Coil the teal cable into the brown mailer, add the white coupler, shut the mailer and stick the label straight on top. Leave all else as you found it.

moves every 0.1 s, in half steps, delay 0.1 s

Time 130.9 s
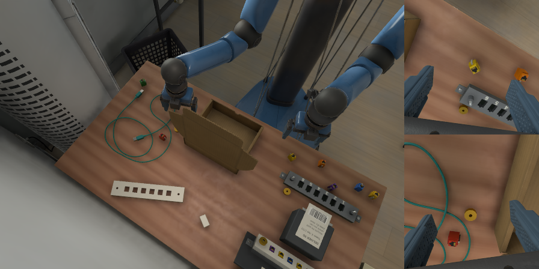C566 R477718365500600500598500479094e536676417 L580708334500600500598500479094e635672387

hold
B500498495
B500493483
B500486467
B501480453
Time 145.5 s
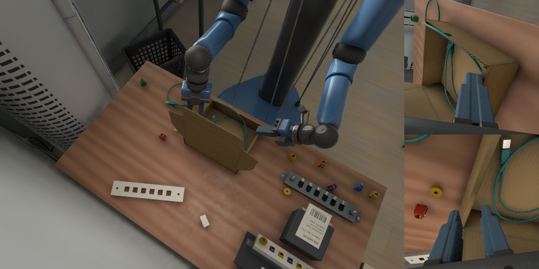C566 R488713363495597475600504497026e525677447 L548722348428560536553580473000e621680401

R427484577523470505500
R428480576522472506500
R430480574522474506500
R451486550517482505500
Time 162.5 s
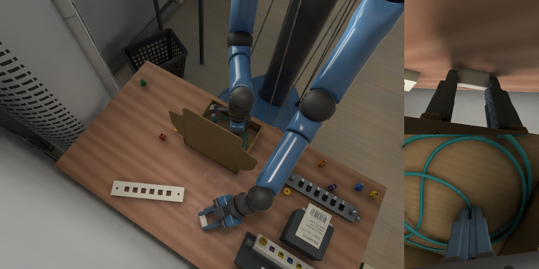C566 R529739352500600493507507600003e533701433 L499737269429567478530500405037e583674346

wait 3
R500496500 L500496500
R500486500e500486503 L500486500e502490504
R500470500e500470503 L500470500e500472503
R501458501e500460500 L500456503e502464504
R501448501e500458500 L500446503e503468506
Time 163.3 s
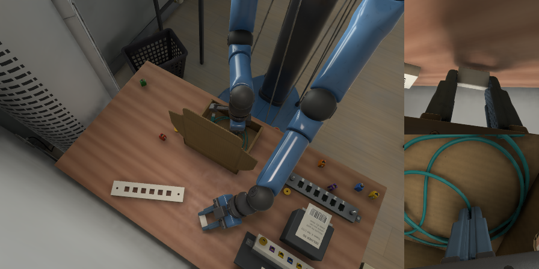C566 R528735352500600493507507600003e533696433 L499732269429567478530500405037e583670347

R500452500e500460500 L501452501e502466504
R500460500e500460500 L500460500e501462501
R500464500e500462503 L500462500e500462500
R500462500e500462503 L500462500e500460500
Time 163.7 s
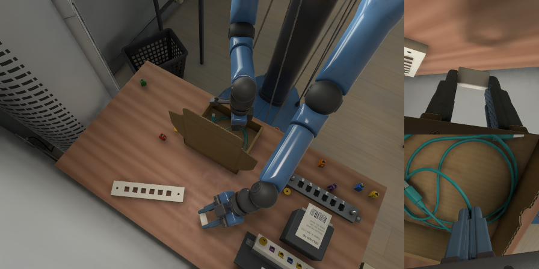C566 R529725352500600493507507600003e533687432 L499722270429567478530500405037e584662347

R500460500e500460503 L500460500e500460500
R501460501e500460503 L500460500e500460500
R501462501e500462503 L500462500e500460500
R499466501e500462503 L500464500e500462500
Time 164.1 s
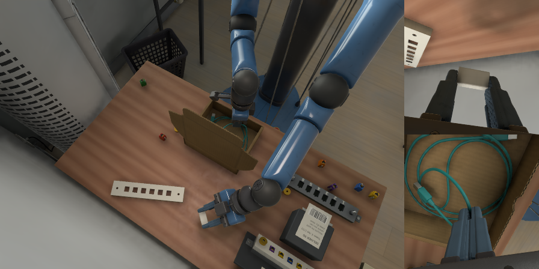C566 R529716352500600493507507600003e533678432 L499714270429567478530500405037e584653347

R500474500e499464504 L500472500e499458499
R500486500e502476504 L500486500e497470497
Re500492503 Le499488499
hold
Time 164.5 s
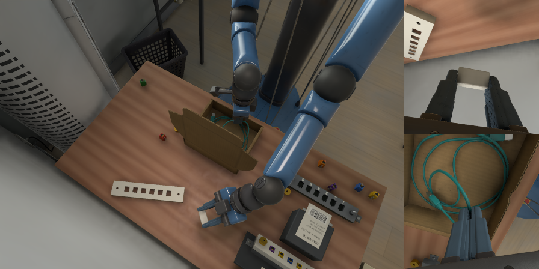C566 R529712352500600493507507600003e533673433 L499709270429567478530500405037e583647346

hold
hold
hold
hold
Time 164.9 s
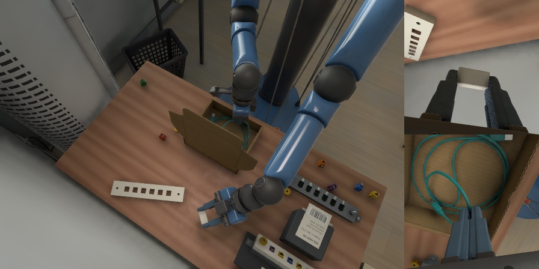C566 R529712352500600493507507600003e533673433 L499709269429567478530500405037e583647346

hold
R521498525496520499500 L534498507500498500500
R545494549493542496500 L569496514500496497500
R557488560491550495500 L586492519501496496500
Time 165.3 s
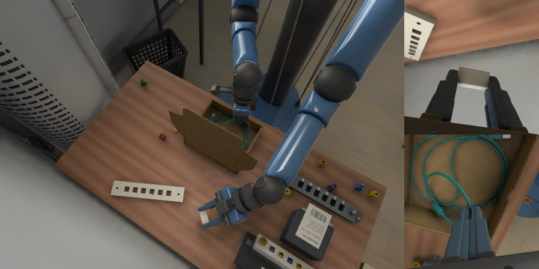C566 R531711355500600491518509598003e535676439 L504709270430568477531500405037e589655351

R559480560493552493500 L587488517501496496500
R556474557491554489500 L587494517
R549470550490552488500 L584496517503498497500
R523484529494552489500 L582496520503496494500
